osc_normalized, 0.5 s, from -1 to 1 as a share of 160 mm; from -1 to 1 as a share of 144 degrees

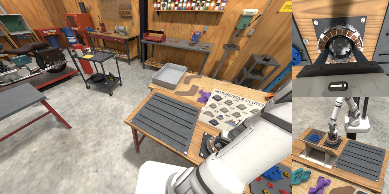R 335 -286 925, 0 0 -100, 35 94 0, 80. Base. Camera 6 164 1584, 73 12 -68, 17 -99 0

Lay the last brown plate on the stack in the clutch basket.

[0.000, 0.001, -0.003, 0.000, 0.000, 0.000, -0.27, 0.000, 0.000, 0.000]
